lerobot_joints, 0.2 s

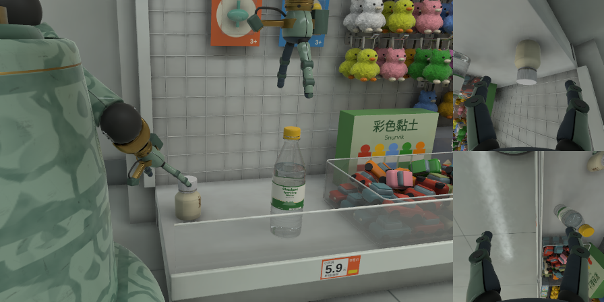R joints 75 11 -77 91 53 -94 -16, 422 43 315, 0 0 -100, 0 100 0, 83, tips 0 -50 96, 0 49 97. L joints -5 25 -25 87 -42 -51 16, 265 269 106, 46 45 -77, -70 72 0, 83, tips 0 50 96, 0 -49 96. Torso joints 9. Camera 210 -453 382, 22 93 -29, 97 -23 2
{"right_j1.pos": 74.6, "right_j2.pos": 10.7, "right_j3.pos": -77.2, "right_j4.pos": 90.7, "right_j5.pos": 53.0, "right_j6.pos": -94.3, "right_j7.pos": -15.6, "right_grip.pos": 100, "right_thumb_x.pos": 0.0, "right_thumb_y.pos": -49.5, "right_thumb_z.pos": 96.4, "right_index_x.pos": 0.0, "right_index_y.pos": 49.0, "right_index_z.pos": 96.9, "left_j1.pos": -4.7, "left_j2.pos": 24.8, "left_j3.pos": -25.4, "left_j4.pos": 86.8, "left_j5.pos": -41.7, "left_j6.pos": -50.9, "left_j7.pos": 15.7, "left_grip.pos": 100, "left_thumb_x.pos": 0.0, "left_thumb_y.pos": 49.8, "left_thumb_z.pos": 96.1, "left_index_x.pos": 0.0, "left_index_y.pos": -49.3, "left_index_z.pos": 96.3, "t1.pos": 9.3}

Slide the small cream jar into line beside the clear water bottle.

{"right_j1.pos": 74.6, "right_j2.pos": 10.7, "right_j3.pos": -77.2, "right_j4.pos": 90.7, "right_j5.pos": 53.0, "right_j6.pos": -94.3, "right_j7.pos": -15.6, "right_grip.pos": 100, "right_thumb_x.pos": 0.0, "right_thumb_y.pos": -49.5, "right_thumb_z.pos": 96.5, "right_index_x.pos": 0.0, "right_index_y.pos": 49.0, "right_index_z.pos": 96.9, "left_j1.pos": -4.1, "left_j2.pos": 24.7, "left_j3.pos": -25.4, "left_j4.pos": 85.7, "left_j5.pos": -41.7, "left_j6.pos": -50.3, "left_j7.pos": 15.8, "left_grip.pos": 100, "left_thumb_x.pos": 0.0, "left_thumb_y.pos": 49.8, "left_thumb_z.pos": 96.2, "left_index_x.pos": 0.0, "left_index_y.pos": -49.3, "left_index_z.pos": 96.2, "t1.pos": 9.3}
